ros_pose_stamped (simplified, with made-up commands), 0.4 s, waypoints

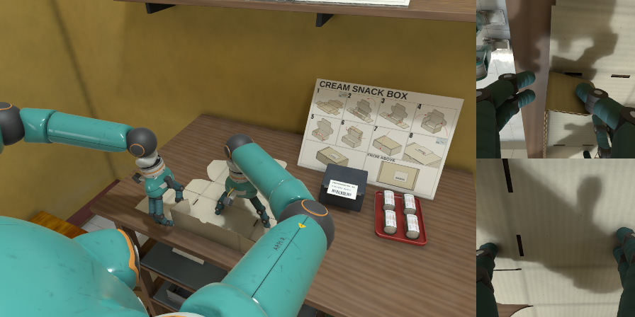R 540 -59 16, 0 0 -100, 1 100 0, 126, tips 0 -75 146, 12 74 147, -12 74 147. L 448 111 49, 4 -16 -99, 100 -1 4, 45, tips 0 31 145, 12 -30 147, -12 -31 146. Base. Camera -14 -330 676, 72 36 -59, 42 -91 -4
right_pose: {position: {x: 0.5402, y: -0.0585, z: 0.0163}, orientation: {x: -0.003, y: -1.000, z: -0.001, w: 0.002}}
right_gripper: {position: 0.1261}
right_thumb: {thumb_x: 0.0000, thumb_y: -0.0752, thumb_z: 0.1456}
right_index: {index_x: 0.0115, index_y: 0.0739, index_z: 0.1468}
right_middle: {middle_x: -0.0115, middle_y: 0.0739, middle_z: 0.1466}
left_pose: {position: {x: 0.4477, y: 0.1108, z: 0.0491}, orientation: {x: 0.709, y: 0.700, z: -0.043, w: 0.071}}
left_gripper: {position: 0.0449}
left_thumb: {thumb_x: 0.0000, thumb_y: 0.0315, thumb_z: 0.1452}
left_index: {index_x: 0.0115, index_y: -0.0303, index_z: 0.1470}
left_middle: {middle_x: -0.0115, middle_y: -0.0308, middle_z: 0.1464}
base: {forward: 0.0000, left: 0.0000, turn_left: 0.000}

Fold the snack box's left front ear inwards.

right_pose: {position: {x: 0.5372, y: -0.0594, z: 0.0023}, orientation: {x: 0.001, y: -1.000, z: 0.009, w: 0.007}}
right_gripper: {position: 0.1178}
right_thumb: {thumb_x: 0.0000, thumb_y: -0.0694, thumb_z: 0.1475}
right_index: {index_x: 0.0115, index_y: 0.0709, index_z: 0.1478}
right_middle: {middle_x: -0.0115, middle_y: 0.0663, middle_z: 0.1495}
left_pose: {position: {x: 0.4433, y: 0.0823, z: 0.0511}, orientation: {x: 0.709, y: 0.703, z: -0.041, w: 0.032}}
left_gripper: {position: 0.0461}
left_thumb: {thumb_x: 0.0000, thumb_y: 0.0330, thumb_z: 0.1452}
left_index: {index_x: 0.0115, index_y: -0.0305, index_z: 0.1470}
left_middle: {middle_x: -0.0115, middle_y: -0.0305, middle_z: 0.1465}
base: {forward: 0.0000, left: -0.0005, turn_left: 0.000}
